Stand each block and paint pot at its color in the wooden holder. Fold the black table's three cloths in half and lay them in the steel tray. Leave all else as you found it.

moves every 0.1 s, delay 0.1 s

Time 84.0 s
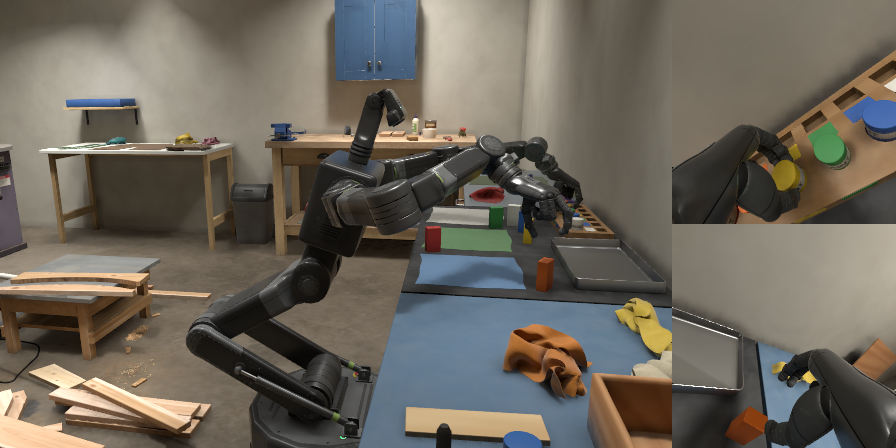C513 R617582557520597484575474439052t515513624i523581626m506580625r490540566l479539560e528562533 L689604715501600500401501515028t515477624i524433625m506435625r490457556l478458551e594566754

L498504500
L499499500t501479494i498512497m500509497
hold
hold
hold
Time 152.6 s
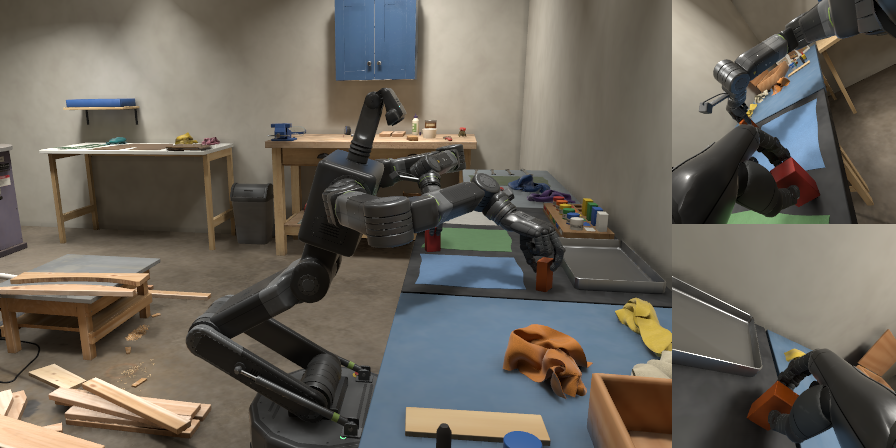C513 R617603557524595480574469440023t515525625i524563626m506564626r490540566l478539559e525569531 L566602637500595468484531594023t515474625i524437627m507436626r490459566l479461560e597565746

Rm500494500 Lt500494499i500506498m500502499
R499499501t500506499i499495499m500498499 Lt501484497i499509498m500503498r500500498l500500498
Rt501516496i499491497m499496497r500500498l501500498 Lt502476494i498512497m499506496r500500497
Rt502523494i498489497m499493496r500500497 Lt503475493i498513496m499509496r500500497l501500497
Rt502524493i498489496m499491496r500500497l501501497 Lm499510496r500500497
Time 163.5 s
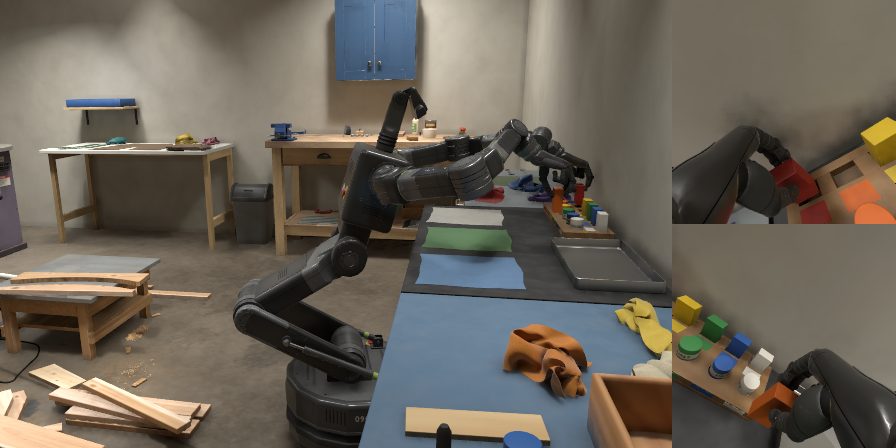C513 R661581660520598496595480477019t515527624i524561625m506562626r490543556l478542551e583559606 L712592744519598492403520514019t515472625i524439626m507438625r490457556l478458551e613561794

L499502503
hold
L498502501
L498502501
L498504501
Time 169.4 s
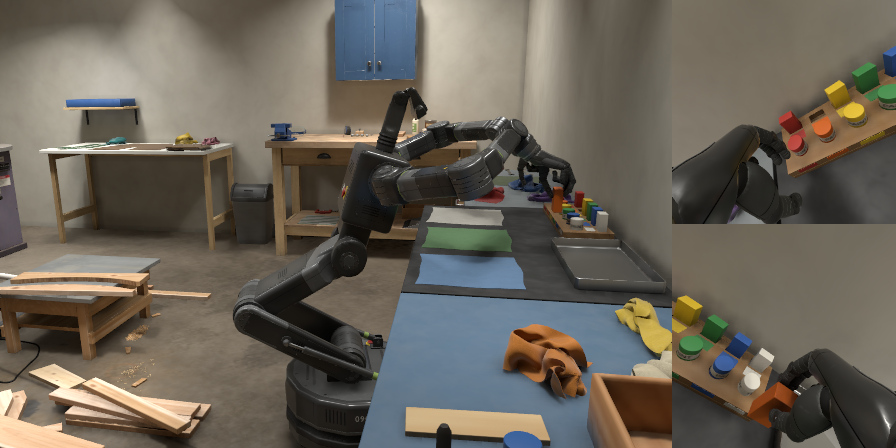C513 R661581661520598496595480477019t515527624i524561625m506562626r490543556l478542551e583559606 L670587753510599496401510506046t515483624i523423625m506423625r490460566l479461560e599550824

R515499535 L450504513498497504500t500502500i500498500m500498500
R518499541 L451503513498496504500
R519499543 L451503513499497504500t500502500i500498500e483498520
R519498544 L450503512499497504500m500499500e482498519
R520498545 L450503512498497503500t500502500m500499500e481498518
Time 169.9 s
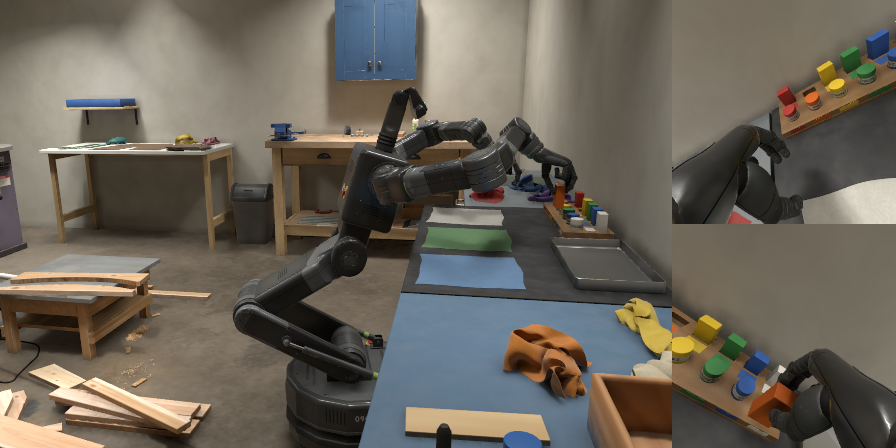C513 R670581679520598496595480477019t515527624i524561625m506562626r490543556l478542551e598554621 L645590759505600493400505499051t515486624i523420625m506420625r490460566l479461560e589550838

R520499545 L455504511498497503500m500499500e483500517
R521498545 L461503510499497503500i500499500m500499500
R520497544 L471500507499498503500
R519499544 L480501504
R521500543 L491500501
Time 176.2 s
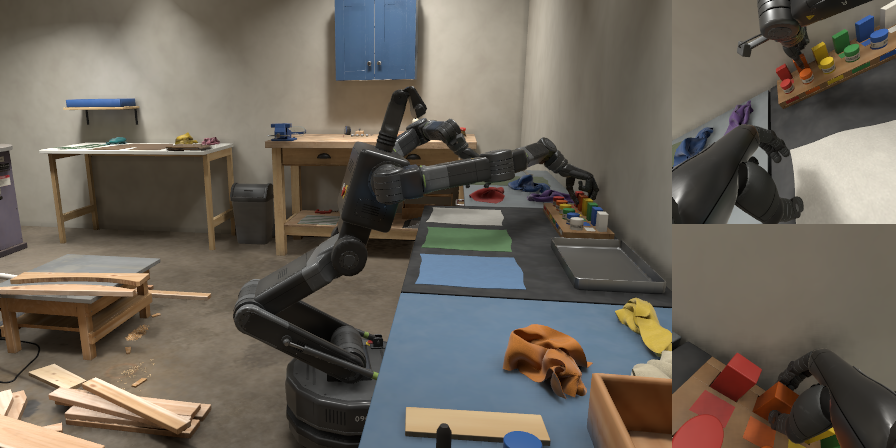C513 R709600728521597493595478478024t515525624i524564626m507564626r490543556l478542551e619563679 L626592763501600491400500495053t514487624i523419625m506419625r490460566l479461560e583549844

Rt500495500i500507500m500507500r500500503l500500502
Rt500497500m500506499r500497506l501498505
Rt500501500r500499504l500499503
Rr500498504l501498505
R498498499r500498503
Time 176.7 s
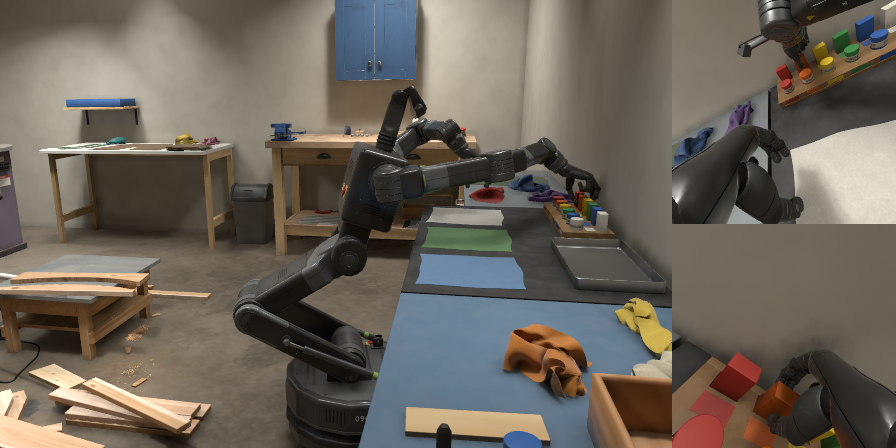C513 R709600728521597493595477478033t515523624i524571626m507571625r490541561l478540556e619563679 L626592763501600491400500495053t514487624i523419625m506419625r490460566l479461560e583549844

R496496499r500498503
R496489499r500500502l500500502
R497480499
R498474500r500501501
R498471500r500500501
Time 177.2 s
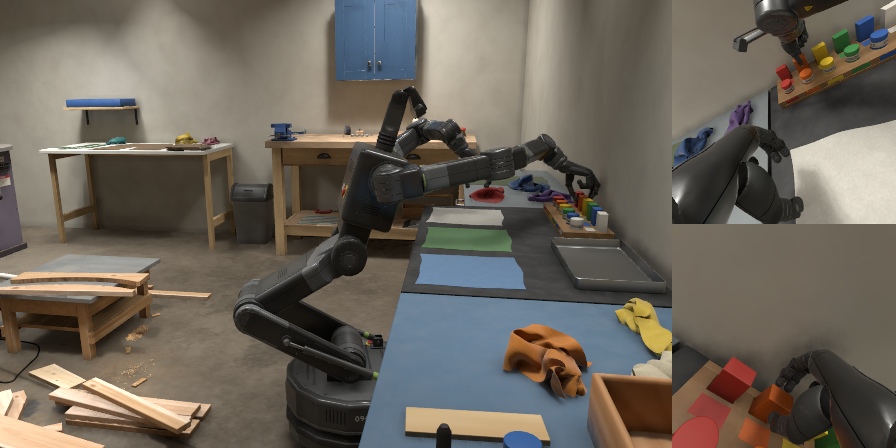C513 R708594728522597493595477478032t515523624i524571626m507571625r490540565l478539559e619560679 L626592763501600491400500495053t514487624i523419625m506419625r490460566l479461560e583549844

R499476499r500500501
hold
hold
hold
hold
R497498499e503505498 Le504505500
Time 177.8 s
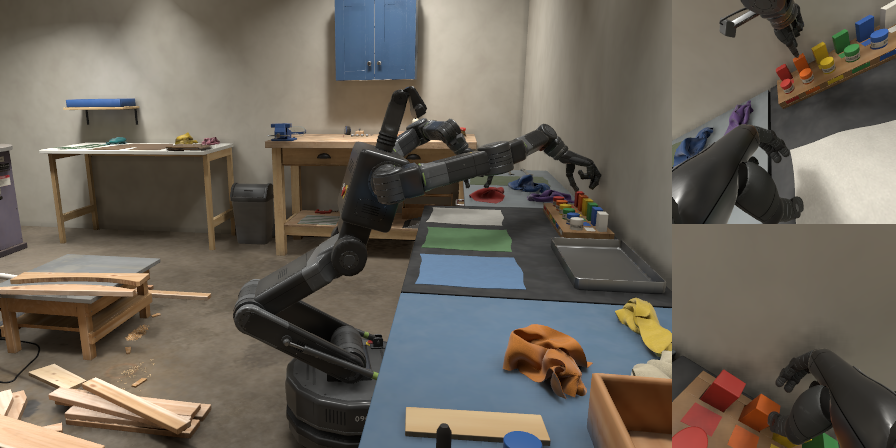C513 R708589728521597493595478478032t515523624i524571626m507571625r490540566l478539560e618557680 L626592763501600491400500495053t514487624i523419625m506419625r490460566l479461560e583549844

R492497496500499501500t500499500
R485496493501498502500t500498500i500502500m500502500
R476491489502496503500
R465491487502495504500t500498500
R458493485502495505500t500497500i500502500m499502500
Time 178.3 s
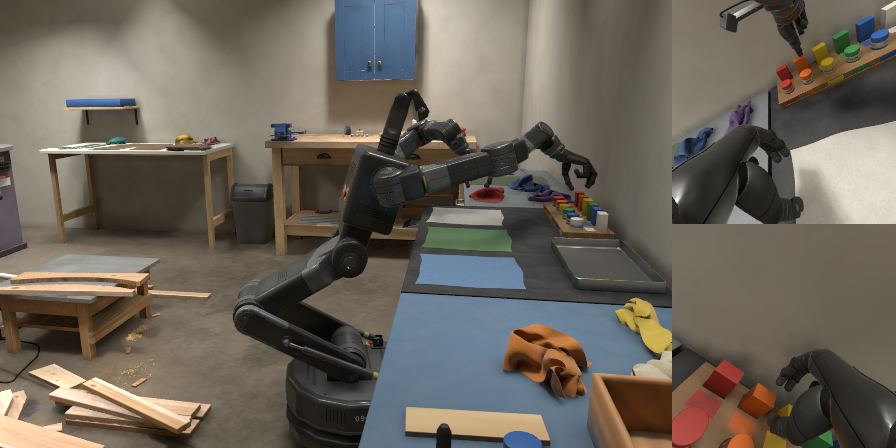C513 R700587725519598495596481482036t515521624i524572626m507573625r490540566l478539560e618556669 L626591763501600491400500495053t514487624i523419625m506419625r490460566l479461560e583551844

R456495485503495505500
R455498485503495504500t500498500i500502500m500502500
R454502486502495504500t500498500i500502500
R454503487502495504500i500502500m500502500
R454504487502496505500t501498500
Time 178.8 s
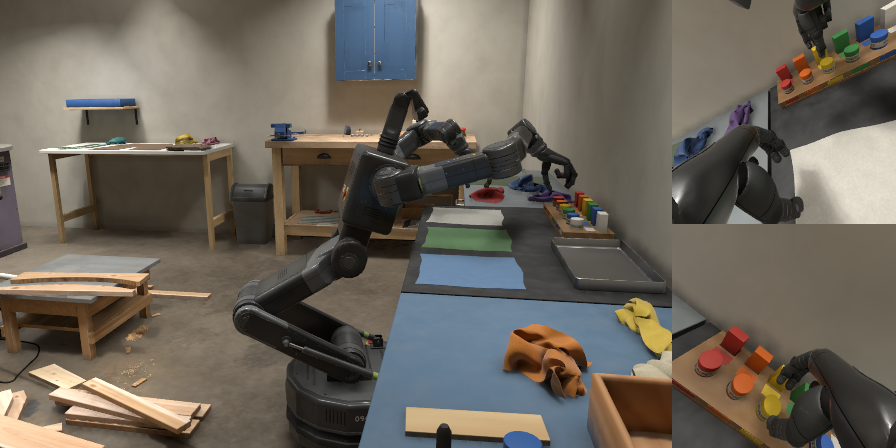C513 R679586719513599500599487489042t514518624i524576626m506576625r490540566l478539560e614555650 L626592763501600491400500495053t514487624i523419625m506419625r490460566l479461560e583551844

R454504487502496504500i500502500m500502500
R454504487502496504500t500498500
R454503488502495504500t500498500i500502500m500502500
R454503488502495504500t500498500
R454503488502495504500t500498500i500502500m500502500
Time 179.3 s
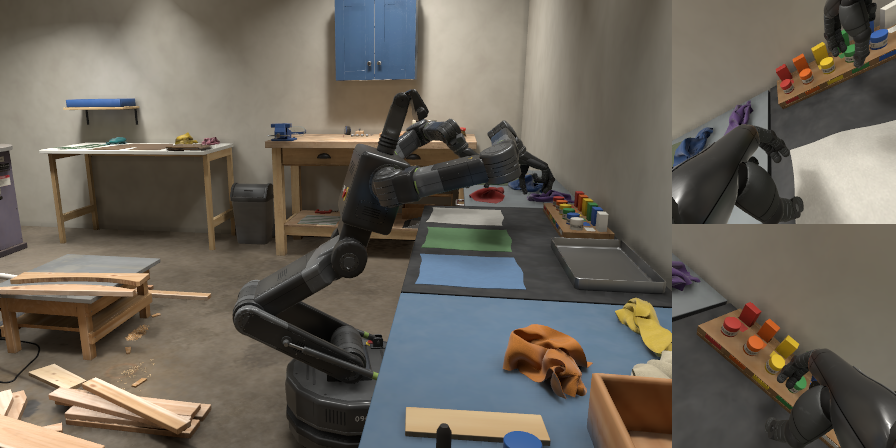C513 R658588713508600504600492496047t515516624i524578626m506578625r490540566l478539560e609556636 L626591763501600491400500495053t514487624i523419625m506419625r490460566l479461560e583551844

R454504487502496504500t500498500m500502500
R454504488502496505500t500498500i500502500
R454504488502495505500t500498500i500502500m500502500
R457503489502495504500m500501500
R463503490501496503500m500501500
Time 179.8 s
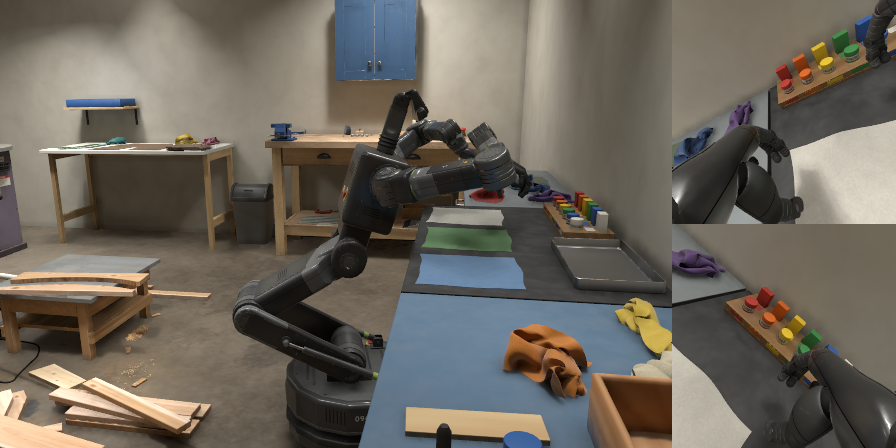C513 R636590707502600508600498503053t515513624i524581626m506581625r490540566l478539560e602557625 L626592763501600491400500495053t514487624i523419625m506419625r490460566l479461560e583551844

R474502493501498502500
R483501496501498502500
R491500498
hold
hold
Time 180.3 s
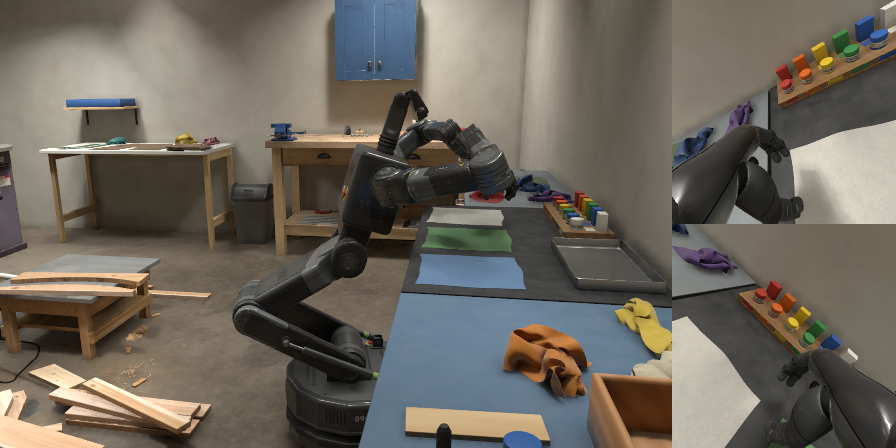C513 R629591705500600509600500506053t515513624i524581626m506581625r490540566l478539560e600558621 L626592763501600491400500495053t514487624i523419625m506419625r490460566l479461560e583551844

hold
hold
R499499501
hold
R499499501
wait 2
B499503497
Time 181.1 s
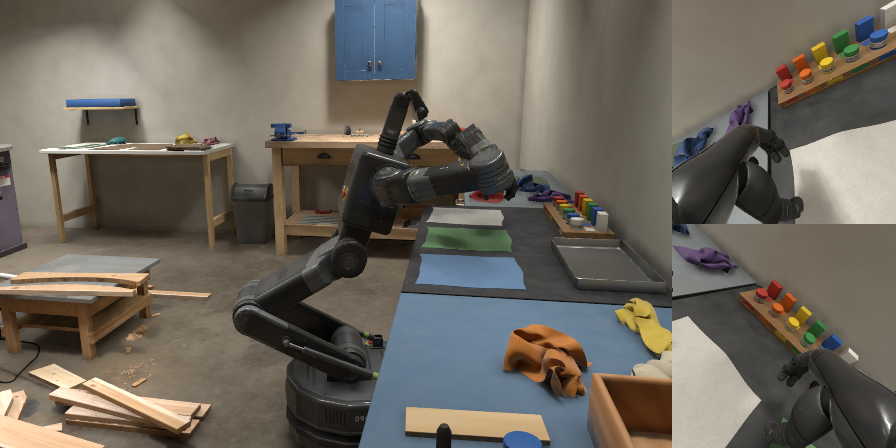C513 R629591705499600509600500506053t515513624i524581626m506581625r490540566l478539560e600558621 L626592763501600491400500495053t514487624i523419625m506419625r490460566l479461560e583551844

B495513487
R499499501 B490527473
B486542459
B483552449
B481558443
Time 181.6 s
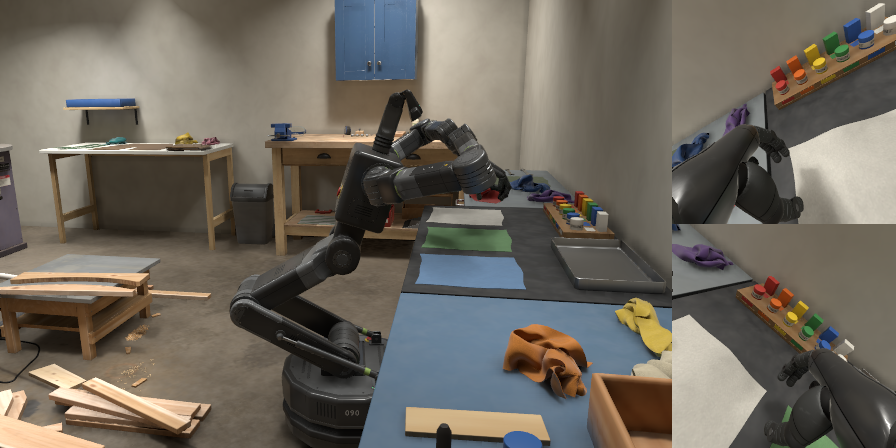C513 R620591708500600509600500495053t515513624i524581626m506581625r490540566l478539560e583558628 L623591766500600491400500506053t514487624i523419625m506419625r490460566l479461560e589551851

B481558443
B482554446
B484546453
B488534466
B493520480
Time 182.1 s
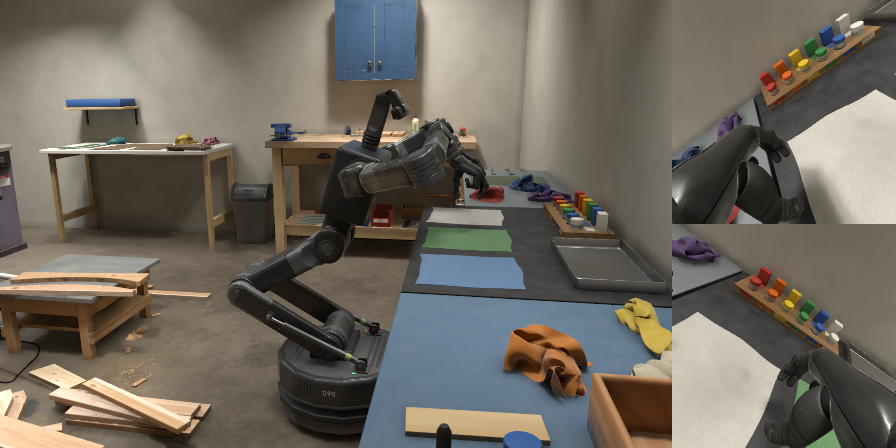C513 R606591715502600509598500479053t515513624i524581626m506581625r490540566l478539560e558558640 L619591771498600491402500522053t514487624i523419625m506419625r490460566l479461560e599551859

hold
hold
R499499498500500500500
hold
hold
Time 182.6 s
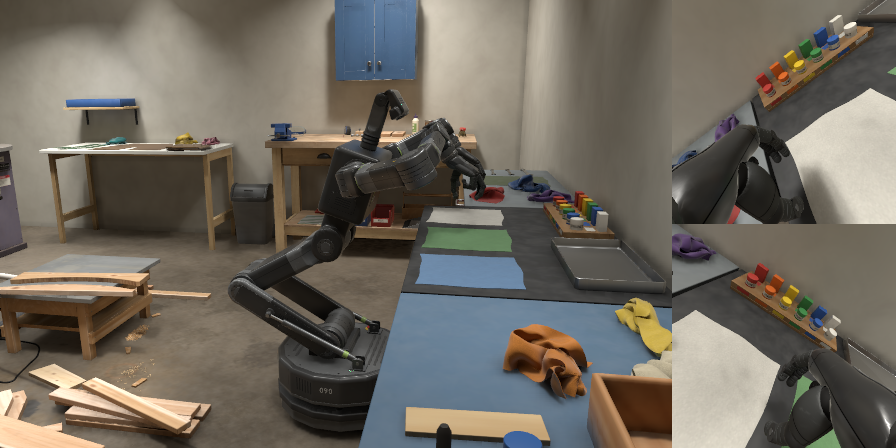C513 R605591715502600509597500477053t515513624i524581626m506581625r490540566l478539560e553558643 L619592771498600491403500524053t514487624i523419625m506419625r490460566l479461560e602551861

hold
hold
hold
R499503500 L499503499
R499507502t500499500i500501500 L498507498t501501500m500499500
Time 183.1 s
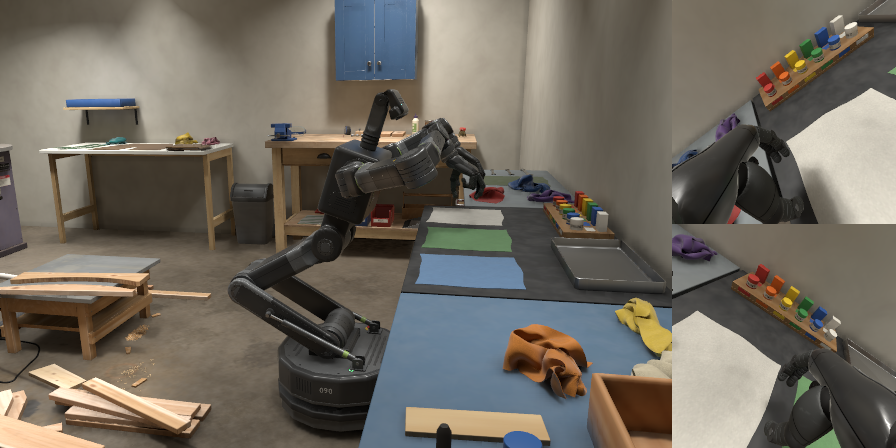C513 R605591715502600509597500477053t515513624i524581626m506581625r490540566l478539560e553558644 L619592771498600491403500524053t514487624i523419625m506419625r490460566l479461560e602551861

R500514503 L498513497
R500518503t500499500m500501500 L498518496t500501500i500499500
R500522503 L498522495
R500523503 L498523495
R500524503500501500500 L499524496
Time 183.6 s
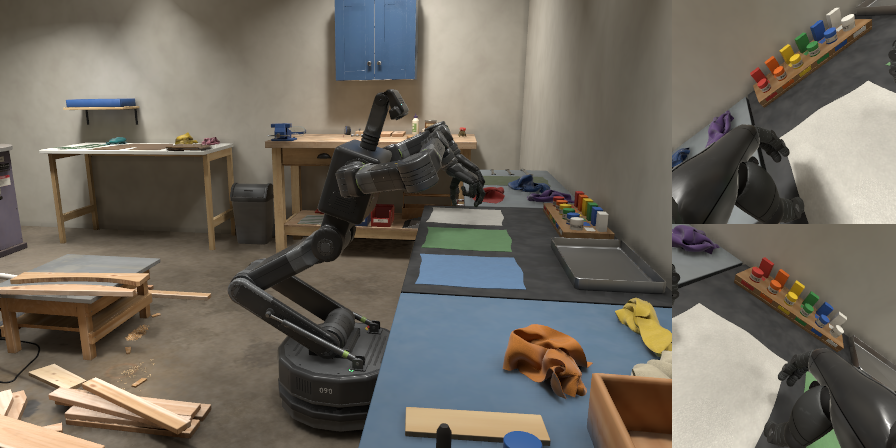C513 R605599717502600509597500477055t515512624i524582626m506582625r490540566l478539560e555561644 L618599770498600491403500524055t515488625i523418625m506418625r490460566l479461560e604554859

R500524502 L499524497501500500500
R499523502 L499522498e505507496
R499520501 L498519499
R499514500 L499513500
R499508500 L499508500
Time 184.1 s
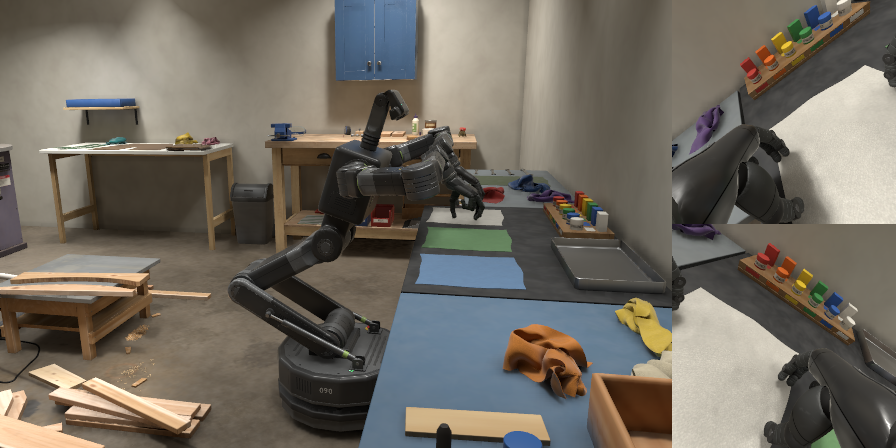C513 R606610717502600509597500476055t515512624i524582626m506582625r490540566l478539560e557567644 L618610768498600492403500524055t515488625i523418625m506418625r490460566l479461560e606558857

R499503500 L499504501
L499501501
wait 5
L500499501
hold
hold
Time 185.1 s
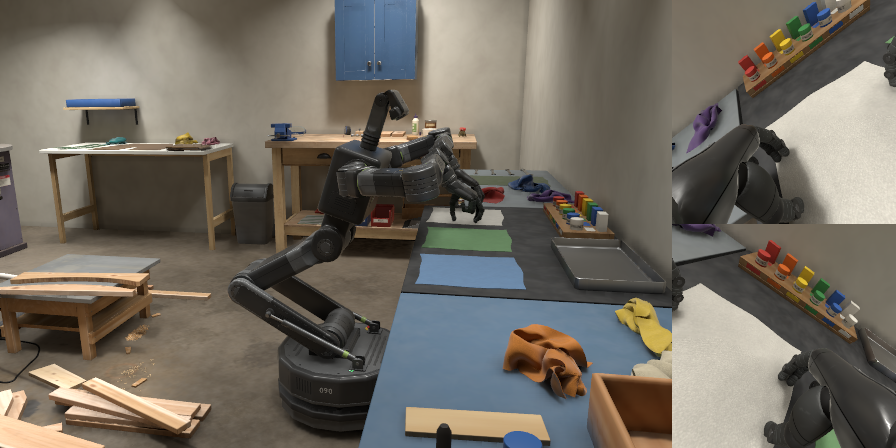C513 R606612717502600509597500476055t515512624i524582626m506582625r490540566l478539560e557569643 L618612769498600492403500524055t515488625i523418625m506418625r490460566l479461560e607559857

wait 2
R499500500 L499500500
R499502501 L499502500
R499503501 L499503500
R499503501 L499503500
R499503500 L499502500
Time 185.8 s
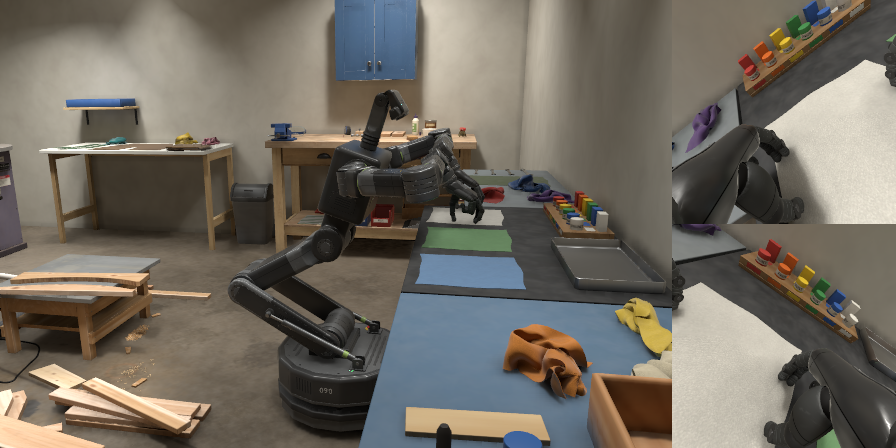C513 R606613717502600509597500476055t515512624i524582626m506582625r490540566l478539560e557569643 L618613769498600492403500524055t515488625i523418625m506418625r490460566l479461560e607560857

R499504501 L499503500
R499503501
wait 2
R499502500 Lm501499501
hold
Rm500501501 Lm501498501
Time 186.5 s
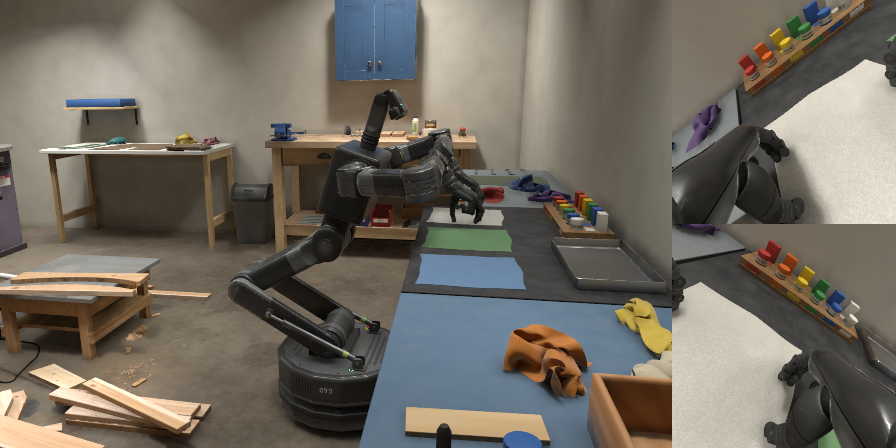C513 R606613717503600508597500476055t515511624i524582626m506582625r490540566l478539560e557569643 L619613769498600492403500524055t515489624i523418625m506419625r490460566l479461560e607560857

Rt501500500
Rm500501502 Lm500498501
hold
Rt500504500i500498500m500499501 Lt500496500i500502500m500501500
R499502501500500500500t500512499i499494499m500495499r500501498l501500498 Lt501488499i500506500m500505500r500500498l500500498
Rt501524496i499488498m500489498r500500497 Lt502475496i499512499m500511498r500500497
Rt503533491i499483497m500483496r500500497l501500497 Lt503462490i499518497m499519496r500500497l500500497
R499502500i499487498m500485497r500500497 L498501500t503467489i499518496m499521495r500500497
Rt501510498m500491499r500500497l501500497 Lt498518503i501493501m500496502r500500502l500500502
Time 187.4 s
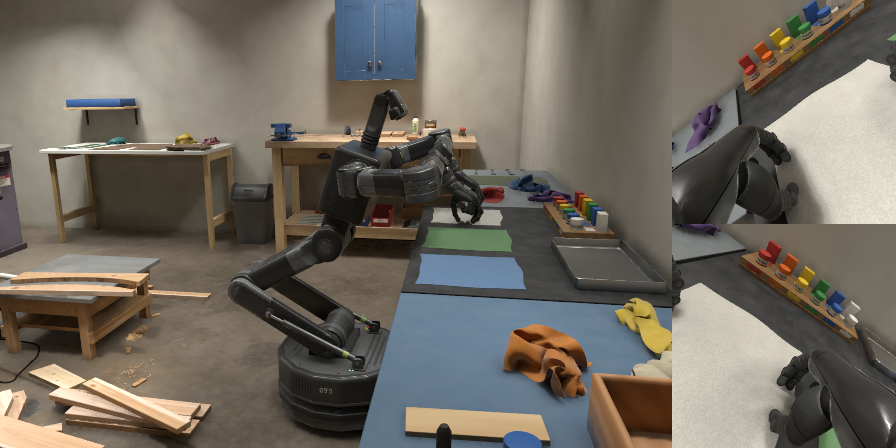C513 R606613717503600508597499476022t516533621i523569624m506572623r490540563l479539557e557570644 L619614769498600492403500524020t517465621i523431624m506427623r490460564l479461558e607560857

R498500500t499495503i500497500m500497501r500500497 L498499500t497530508i501485503m501486504r500500502l500500502
R499499500t498493504r500500497l500500498 Lm501484504r500500502
Rt499496503i500497501m500498501r500501497l500500498 Lt499512502i501493501m501487503r500500501l500500501
Rt500501501m500497500l500501498 Lt500508501i500498500m500490502r500500501
Rt500503500i500497500m500496500r500501498l500501498 Lt500508501
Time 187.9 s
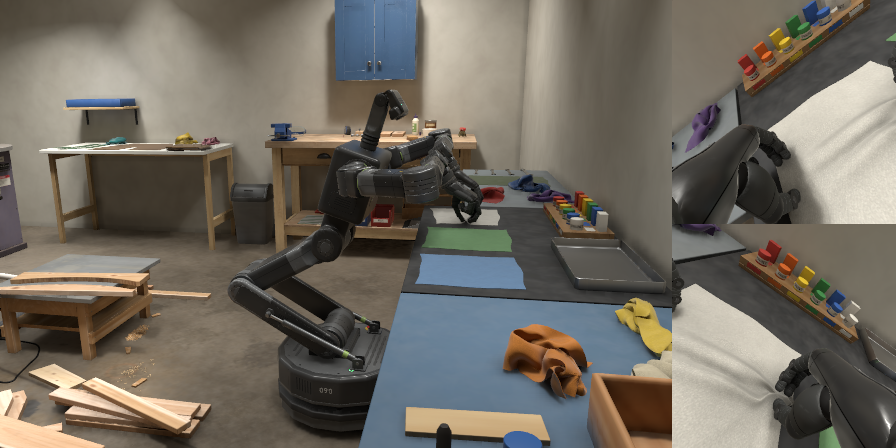C513 R606613717503600508597499476009t516538621i523562624m506563623r490540559l479539554e557570643 L618613768498600492403500524040t515479624i524423625m506425624r490460565l478461559e607560857

Rt500504499i500496499 Lt500508500i500501500m500491502
Rt500501500i500498500r500501499l500501499 Lm500491502
Rt499498501m500500501 Lt500507500
R499500501t499496502i500501501r499502500l500501500 Lt500505501i500499500m500490503
Rt499496502m500501501r499501501l500500501 L500500501m500489503
